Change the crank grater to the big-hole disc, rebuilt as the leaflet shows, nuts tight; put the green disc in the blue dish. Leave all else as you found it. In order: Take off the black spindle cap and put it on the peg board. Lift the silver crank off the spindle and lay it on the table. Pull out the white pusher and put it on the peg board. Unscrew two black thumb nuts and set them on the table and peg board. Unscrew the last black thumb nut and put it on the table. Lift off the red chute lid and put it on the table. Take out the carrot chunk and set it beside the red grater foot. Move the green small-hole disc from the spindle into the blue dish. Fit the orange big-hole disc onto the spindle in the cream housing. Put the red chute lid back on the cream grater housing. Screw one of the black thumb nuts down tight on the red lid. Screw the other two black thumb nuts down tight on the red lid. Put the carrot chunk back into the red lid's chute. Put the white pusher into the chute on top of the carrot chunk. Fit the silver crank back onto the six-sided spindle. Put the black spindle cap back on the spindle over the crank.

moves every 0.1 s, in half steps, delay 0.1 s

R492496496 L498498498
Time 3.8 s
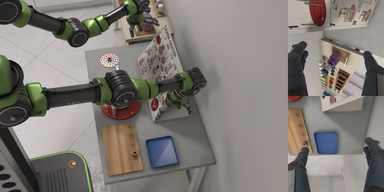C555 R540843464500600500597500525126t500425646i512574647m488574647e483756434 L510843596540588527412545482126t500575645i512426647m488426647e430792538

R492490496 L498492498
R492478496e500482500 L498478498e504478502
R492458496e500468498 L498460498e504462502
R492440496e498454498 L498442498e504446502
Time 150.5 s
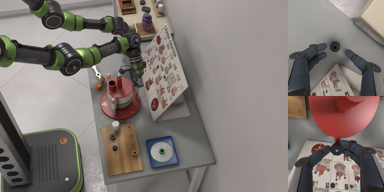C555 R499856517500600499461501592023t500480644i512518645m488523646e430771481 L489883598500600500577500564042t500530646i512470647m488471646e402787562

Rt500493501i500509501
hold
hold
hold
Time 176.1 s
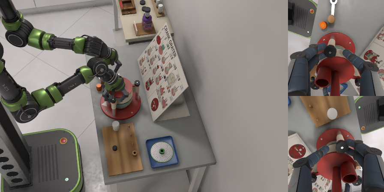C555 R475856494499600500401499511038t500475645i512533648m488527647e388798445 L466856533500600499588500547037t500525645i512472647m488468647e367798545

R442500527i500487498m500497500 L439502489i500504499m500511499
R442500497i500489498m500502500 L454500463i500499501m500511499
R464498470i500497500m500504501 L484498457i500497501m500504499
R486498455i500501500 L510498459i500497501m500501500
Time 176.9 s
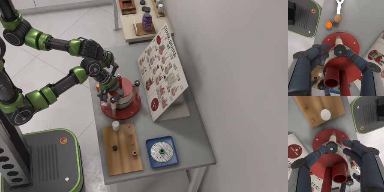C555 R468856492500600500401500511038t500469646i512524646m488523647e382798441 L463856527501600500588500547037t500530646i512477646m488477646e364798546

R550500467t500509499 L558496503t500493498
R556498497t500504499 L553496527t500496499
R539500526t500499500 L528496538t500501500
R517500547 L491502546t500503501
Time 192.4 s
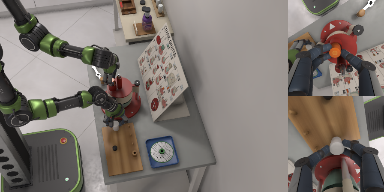C555 R474881474500600500401500510026t500479645i512522646m488522646e382798440 L470844513500600500536500593019t500518645i512482646m488482646e386794534

Lt500496499i500503499m500504499
L498502500t500499500i500501500m500501500
L498494500t500501500i500499500m500499500
L498480500t500502500i500498500m500498500
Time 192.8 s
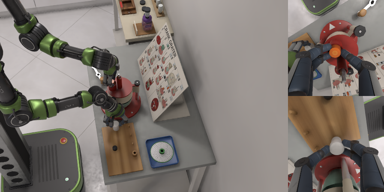C555 R474881474500600500401500510026t500479645i512522646m488522646e382798440 L470846513500600500537500593020t500518645i512481646m488482646e386794534

R498496500 L498464502t500503500i500496500m500497500
R498482500 L496458508t500504500i500495500m500496500
R498462500 L491464516500502500500t500508500i500493500m500492500
R498430502 L484484527500510500500t500507500
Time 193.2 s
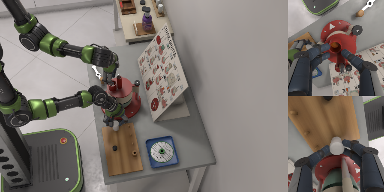C555 R474879474500600500401500510026t500479645i512522646m488522646e382798440 L469840514500600500537500593029t500523645i512476646m488477646e385794535

R498402502 L478504541500520500500t500506500i500496500
R498380502 L469526560498530502500
R498370504 L460542580498538502500
R497370512 L455552594498542502500
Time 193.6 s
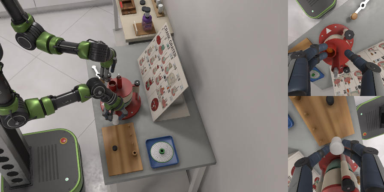C555 R474864474500600500401500510026t500479645i512522646m488522646e379798439 L466842520499600499547501588039t500529645i512472646m488473646e381796538

R497378524 L450554599498546502500
R494398536500508500500 L450556601498546500500
R492422544500518500500 L450556599498546500500
R491444550500530500500 L455554592498546500500
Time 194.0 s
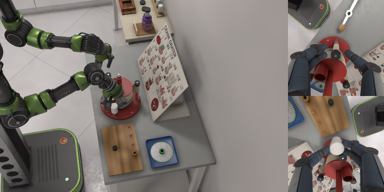C555 R474845478500600500401500512026t500479645i512522646m488522646e380798439 L458851537497600498568503573040t500529645i512472646m488472646e366798545

R491458556500540500500 L459552582498546500500
R493468562500544502500 L464550568498544500500
R490474568500546502500 L471552558498542500500
R490480576500546502500 L473562551498530500500
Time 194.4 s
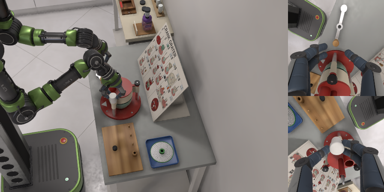C555 R472838487500600500406500533026t500479645i512522646m488522646e385798443 L452860550496600497585505553040t500529645i512472646m488472646e354798548

R488484579500548500500 L475576547500516500500
R487486583500548500500 L478592541
R488488581500546500500 L482598531
R490490574500544500500 L489586519
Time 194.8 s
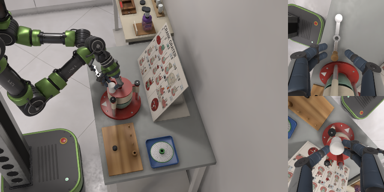C555 R471836500500600500418500557026t500479645i512522646m488522646e393797451 L449873557495600497589506544040t500529645i512472646m488472646e351798547

R491494562500540500500 L493566510
R492504544500528500500 L496538502
R492514530
R495514514500506502500 L498504498
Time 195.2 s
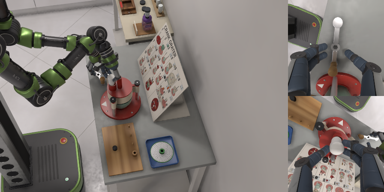C555 R469835511500600500432500573026t500479645i512522646m488522646e399794460 L448884559495600497589506544040t500529645i512472646m488472646e353798547

hold
R498502500
hold
hold
hold
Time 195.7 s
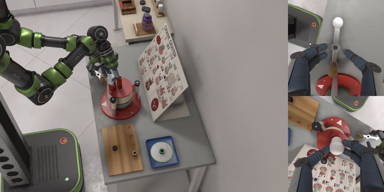C555 R469837512499600500433500574026t500479645i512522646m488522646e400793462 L448884559495600497589505544040t500529645i512472646m488472646e353798547

hold
R500500498
R500504498
R500508498
R500510500
R500510500
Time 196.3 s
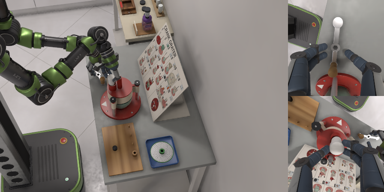C555 R469838512499600500433500574026t500479645i512522646m488522646e400793462 L448884559495600497589505544040t500529645i512472646m488472646e353798547

R498512500
R498512498
R498512498
R498512498
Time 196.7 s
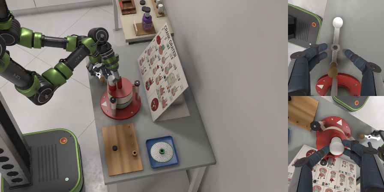C555 R470840512499600500433500574026t500479645i512522646m488522646e400793462 L448884559495600497589505544040t500529645i512472646m488472646e353798547

R498512498
R498512498
R498512498
R496512498
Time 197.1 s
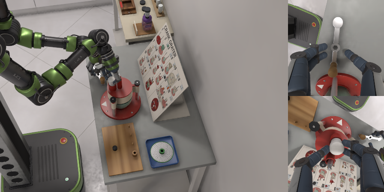C555 R470842512500600500433500574026t500479645i512522646m488522646e400793461 L448884559495600497589505544040t500529645i512472646m488472646e353798547

R496510498
hold
hold
R498500500
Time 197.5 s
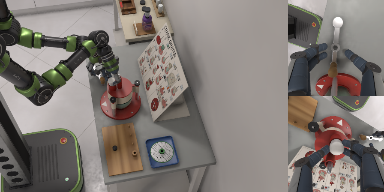C555 R470844512500600500433500574026t500479645i512522646m488522646e400793461 L448884559495600497589505544040t500529645i512472646m488472646e353798547

hold
hold
Rt500509497i500491497m500491497 L498510498
Ri500492498m500492498 L498524498
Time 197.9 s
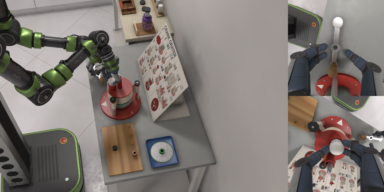C555 R470844512500600500433500574026t500479645i512522646m488522646e400793461 L448884559495600497589505544040t500529645i512472646m488472646e353798547

Rt500503499i500497499m500497499 L498532498
R498494498t500499500i500501500m500501500 L498534500t500497500i500504500m500504500
R498478498t500498500i500503500m500503500 L498526500t500489500i500512500m500512500
R498460496t500498500i500504500m500504500 Lt500489500
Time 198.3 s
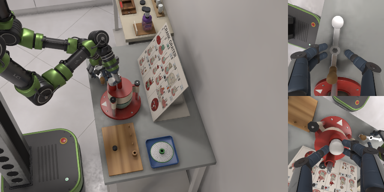C555 R470844512499600500433500574028t500477645i512522646m488522646e400793461 L448889559495600497589505544037t500528645i512474646m488474646e355798547

R499448488t500498500 L498506498t500489500i500510500m500510500
R499448476500498500500t500498500i500501500m500501500 Lt500497499i500502499m500502499
R500468460500490500500t500498500i500501500m500501500 Lt500494497i500504498m500505498
R501494444500480502500 Lt500489495i500508496m500509496
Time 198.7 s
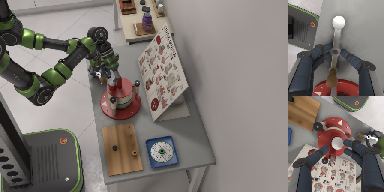C555 R470836509500600500432500573034t500475645i512525646m488525646e399794460 L448891559496600498589505544019t500519645i512483646m488482646e356798547

R504520420502470502500t500499500 Lt500488495i500509496
R506538398502464502500 Lt500488496i500510497m500510497
R507550380502460502500t500499500 Lm500510497
R505554370502458502500
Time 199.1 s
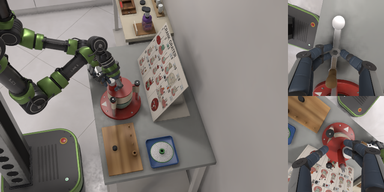C555 R471839497498600501421498561035t500474645i512526646m488526646e395796453 L447891559495600497589505544017t500517644i512484645m488483646e356798547

R505556366502458502500
R505556366502458502500
R505556368502458502500
R505558372502456502500
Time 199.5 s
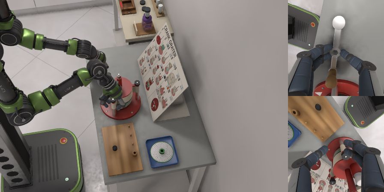C555 R472849475495600501409495541036t500473645i512526646m488526646e384798441 L447891559495600498589505545017t500517644i512484646m488484646e356798547

R506558386502454502500
R505558402502456502500
R505564418500466500500
R502576430500478500500
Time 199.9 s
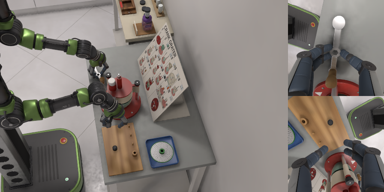C555 R473858457493600501402493516036t500473645i512526646m488526646e377798438 L447891559495600498589505545017t500517644i512484646m488484646e356798547

R501592442
R501604454
R500594470
R499574484
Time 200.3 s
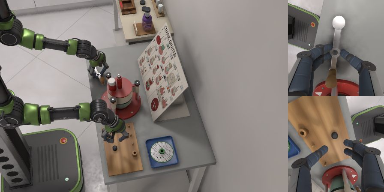C555 R474874447492600501401492509036t500473645i512526646m488526646e376798438 L447891559495600498589505545017t500517644i512484646m488483646e356798547

R498544494
hold
hold
hold
